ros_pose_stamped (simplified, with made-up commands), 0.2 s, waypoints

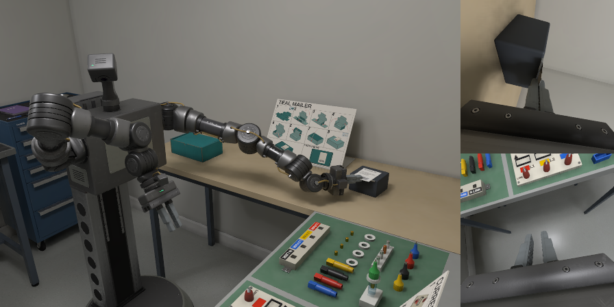R 549 -193 1000, 55 0 -84, -2 -100 -1, 16. L 819 558 927, 59 80 -6, 3 5 100, 0. Base. Camera 1296 -867 1607, -58 73 -37, 79 61 -3
right_pose: {position: {x: 0.5491, y: -0.1934, z: 0.9995}, orientation: {x: -0.958, y: 0.014, z: -0.285, w: 0.003}}
right_gripper: {position: 0.0163}
left_pose: {position: {x: 0.8189, y: 0.5581, z: 0.9272}, orientation: {x: 0.225, y: 0.693, z: 0.650, w: 0.216}}
left_gripper: {position: 0.0003}
base: {forward: 0.0000, left: 0.0000, turn_left: 0.000}

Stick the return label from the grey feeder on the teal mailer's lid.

right_pose: {position: {x: 0.5494, y: -0.1931, z: 0.9995}, orientation: {x: -0.958, y: 0.014, z: -0.285, w: 0.003}}
left_pose: {position: {x: 0.8188, y: 0.5591, z: 0.9385}, orientation: {x: 0.229, y: 0.695, z: 0.647, w: 0.215}}
left_gripper: {position: 0.0000}
base: {forward: 0.0001, left: 0.0000, turn_left: 0.000}
